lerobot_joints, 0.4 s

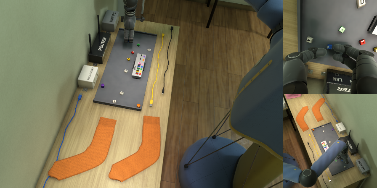R joints 103 31 -115 87 -73 11 29, 866 -212 37, 0 -1 -100, -45 90 -1, 17, tips 0 -21 158, 15 19 160, -15 19 160. Torso joints 564. Camera 315 925 1098, 22 -58 -79, -89 -44 8
{"j1.pos": 102.9, "j2.pos": 30.8, "j3.pos": -114.8, "j4.pos": 86.5, "j5.pos": -72.7, "j6.pos": 11.5, "j7.pos": 28.7, "grip.pos": 11, "thumb_x.pos": 0.0, "thumb_y.pos": -20.9, "thumb_z.pos": 158.3, "index_x.pos": 15.2, "index_y.pos": 18.8, "index_z.pos": 160.0, "middle_x.pos": -15.2, "middle_y.pos": 19.1, "middle_z.pos": 160.0, "t1.pos": 564.3}

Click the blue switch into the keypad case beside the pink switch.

{"j1.pos": 102.5, "j2.pos": 30.4, "j3.pos": -114.9, "j4.pos": 85.9, "j5.pos": -72.5, "j6.pos": 11.4, "j7.pos": 28.4, "grip.pos": 11, "thumb_x.pos": 0.0, "thumb_y.pos": -20.8, "thumb_z.pos": 158.4, "index_x.pos": 15.2, "index_y.pos": 18.8, "index_z.pos": 159.9, "middle_x.pos": -15.2, "middle_y.pos": 19.3, "middle_z.pos": 160.0, "t1.pos": 564.3}
